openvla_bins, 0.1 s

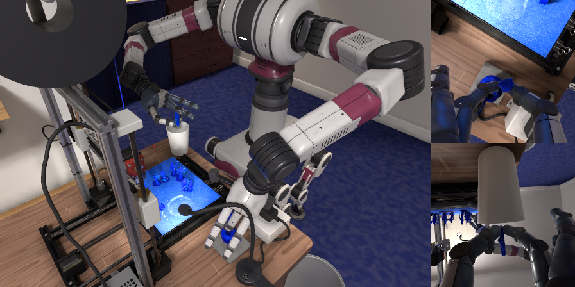R -130 -72 956, 68 70 -24, 67 -45 58, 0, tips 0 -12 144, 23 78 145, 0 6 146, -23 86 142. L 38 181 701, -30 67 68, 39 -57 73, 8, tips 0 14 144, 23 -86 142, 0 -12 146, -23 -86 142. Camera 1395, 0 -80 -60

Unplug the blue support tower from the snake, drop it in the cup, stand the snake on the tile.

128 128 128 128 128 128 0 128 126 129 128 128 128 128 132 130 128 128 128 128 128 128 128 128 128 0 128 128 128 128 128 128 128 128 128 128 128 128
